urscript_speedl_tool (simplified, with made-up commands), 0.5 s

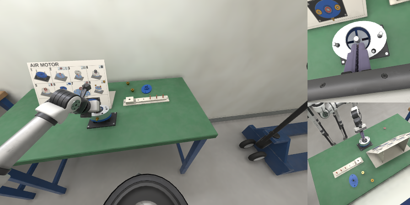R -307 431 397, -8 82 57, 99 1 13, 2. Camera 547, 0 69 73, 100 0 0

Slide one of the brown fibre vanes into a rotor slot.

speedl(in_tool([-0.007, 0.000, 0.009, 0.00, 0.00, 0.00]), a=5)
rq_move(219)
